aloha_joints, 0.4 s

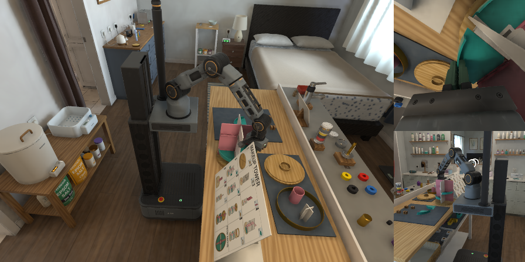R joints 36 44 89 0 47 102, 477 -299 136, 0 0 -100, -67 74 0, 4. Torso joints 579. Base. Camera 179 -1075 900, 0 77 -64, 100 3 3
[0.622, 0.759, 1.556, 0.000, 0.827, 1.788, 0.04, 0.579, 0.000, 0.000, 0.000]

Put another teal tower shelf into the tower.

[0.618, 0.731, 1.609, 0.001, 0.802, 1.792, 0.00, 0.579, 0.000, 0.000, 0.000]
